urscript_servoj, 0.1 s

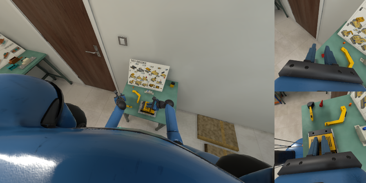R joints -11 1 82 46 -76 93, 429 7 95, 3 71 -70, 100 -3 1, 14. L joints -4 -21 107 -38 -50 -126, 438 298 139, 63 44 -64, 57 -82 0, 30. Torso joints 805. Base. Camera 88 17 934, 48 13 -87, 27 -96 0
servoj([-0.1836, 0.0125, 1.4306, 0.8000, -1.3225, 1.6251]) # right
rq_move(218) # right
servoj([-0.0673, -0.3603, 1.8702, -0.6713, -0.8800, -2.2041]) # left
rq_move(173) # left
set_torso([0.805])
set_base([0.000, 0.000, 0.0000])

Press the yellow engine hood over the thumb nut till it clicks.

servoj([-0.1879, 0.0069, 1.4480, 0.7875, -1.3299, 1.6407]) # right
rq_move(219) # right
servoj([-0.0684, -0.3605, 1.8761, -0.6692, -0.8853, -2.2076]) # left
set_torso([0.804])
set_base([0.000, 0.000, 0.0004])
